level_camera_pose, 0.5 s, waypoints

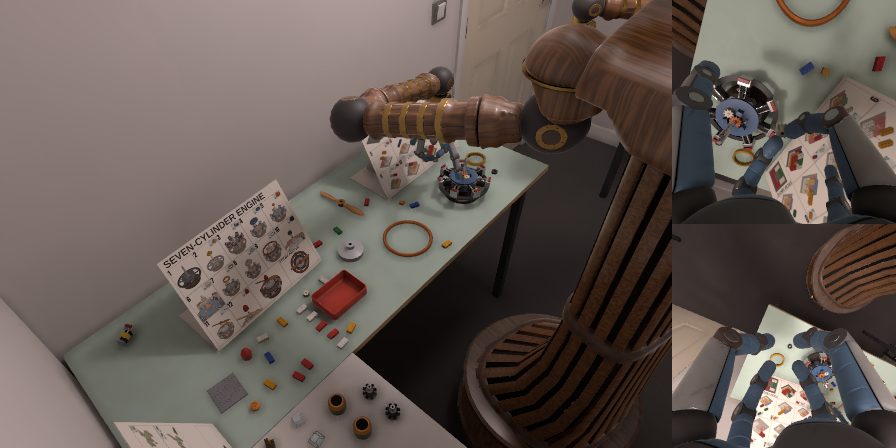R 651 849 1390, 0 100 0, -90 0 -44, 43, tips 0 -32 179, 32 0 179, 0 31 179, -32 0 179. L 244 1008 1326, 0 100 0, -86 0 -52, 9, tips 0 14 163, 118 0 176, 1 -15 164, -117 0 176. Base. Camera 1965, -6 70 72, 100 9 0
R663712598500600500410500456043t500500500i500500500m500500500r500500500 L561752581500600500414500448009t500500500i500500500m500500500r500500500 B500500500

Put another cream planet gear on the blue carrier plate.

Rt500499500 L574744583500600499483500401000t500495496i498500501m498509494r502500501
